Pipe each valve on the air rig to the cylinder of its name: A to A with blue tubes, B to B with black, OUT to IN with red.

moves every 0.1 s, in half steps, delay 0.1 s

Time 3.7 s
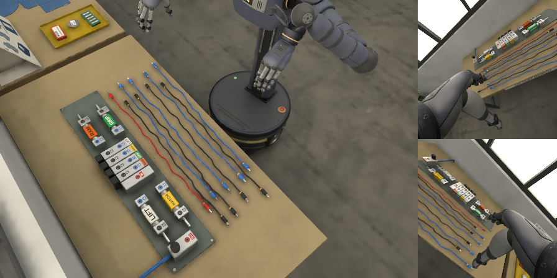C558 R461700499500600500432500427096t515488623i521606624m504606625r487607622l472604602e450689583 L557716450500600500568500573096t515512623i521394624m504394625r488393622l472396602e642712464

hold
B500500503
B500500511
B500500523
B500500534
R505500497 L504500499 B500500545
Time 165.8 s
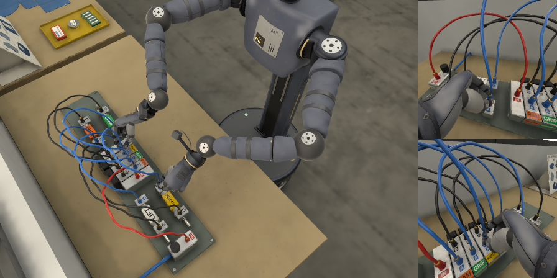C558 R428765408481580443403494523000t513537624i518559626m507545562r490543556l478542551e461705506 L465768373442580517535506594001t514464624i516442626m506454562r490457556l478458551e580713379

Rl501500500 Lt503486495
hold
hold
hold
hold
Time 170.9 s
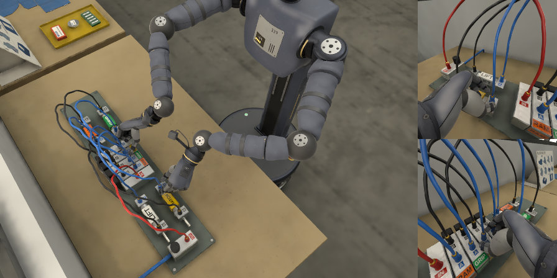C558 R430767410476580445406494533015t515526624i515568625m506543575r490540566l479539559e462709505 L468769373440580503513506599015t515474624i515432626m507456568r490459562l478460556e578716380

R527432549m500500499e473456546 L554436514m500499504r500500502l501501504
R538440554i500499501 L561442521m500500502r500500502l501500502
R542450556i500496500 L564450526m500500502
R544456559i500495500 L566456527r500500502
R543460558i500496500e484472543 L563458527m500500502r500501501
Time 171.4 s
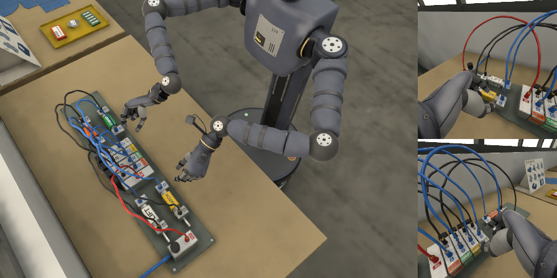C558 R439752424475580445406494533015t515526624i515570625m506543574r490540566l479539559e456700518 L484754378440580503513506599015t515474624i515432626m507456573r490459565l479461559e592709375

R538464551 L557464526
R531474537 L543474519
R519484523 L527484510e522486497
R507494510 L511494505
hold
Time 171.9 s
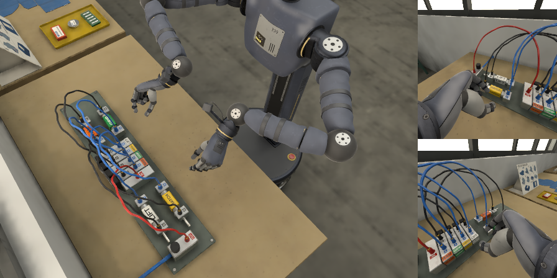C558 R446746433475580445406494533014t515526624i515568626m506543574r490540566l479539559e454696525 L494748382440580503513506599015t515474624i515432626m507456574r490460566l479461559e600706374

hold
hold
hold
R501500502
hold
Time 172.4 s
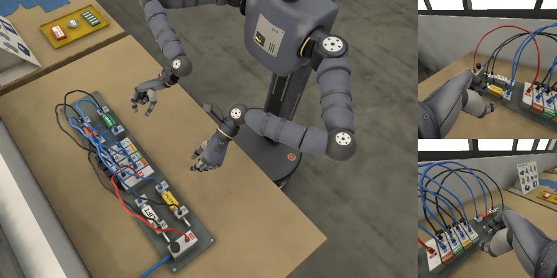C558 R446746433475580445406494533014t515526624i515568626m506543574r490540566l479539559e454696524 L494748382440580503513506599015t515474624i515432626m507456574r490460566l479461559e600706374

hold
hold
hold
hold
hold
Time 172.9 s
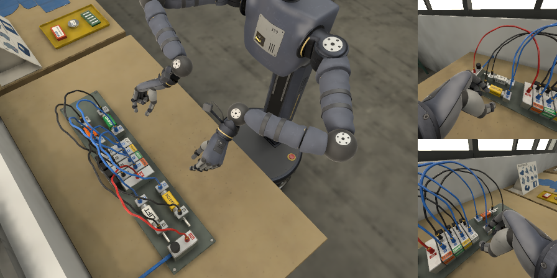C558 R446746433475580445406494533014t515526624i515568626m506543574r490540566l479539559e454696524 L494748382440580503513506599015t515474624i515432626m507456574r490460566l479461559e600706374

done
